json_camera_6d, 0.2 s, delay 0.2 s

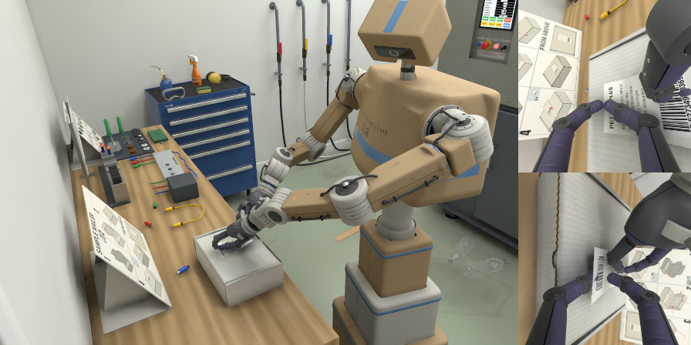R -54 196 1281, -48 86 -20, -63 -49 -60, 12, tips 0 -18 147, 0 11 145. L -122 232 1249, -62 51 59, 77 28 57, 0, tips 0 7 145, 0 -10 147. Base. Camera 865, -7 -89 -45
{"right": {"position": [-0.054, 0.196, 1.281], "rotation": [0.615, 0.161, -0.772, -0.629, -0.490, -0.604], "gripper": 0.012, "thumb": [0.000, -0.018, 0.147], "index": [0.000, 0.011, 0.145]}, "left": {"position": [-0.122, 0.232, 1.249], "rotation": [-0.127, -0.813, 0.569, 0.771, 0.281, 0.572], "gripper": 0.000, "thumb": [0.000, 0.007, 0.145], "index": [0.000, -0.010, 0.147]}, "base": [0.000, 0.000, 0.000]}

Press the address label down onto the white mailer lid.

{"right": {"position": [-0.049, 0.194, 1.282], "rotation": [0.616, 0.160, -0.771, -0.630, -0.488, -0.604], "gripper": 0.016, "thumb": [0.000, -0.017, 0.145], "index": [0.000, 0.014, 0.146]}, "left": {"position": [-0.121, 0.238, 1.251], "rotation": [-0.130, -0.809, 0.574, 0.774, 0.279, 0.568], "gripper": 0.017, "thumb": [0.000, 0.025, 0.151], "index": [0.000, -0.009, 0.147]}, "base": [0.000, 0.000, -0.001]}
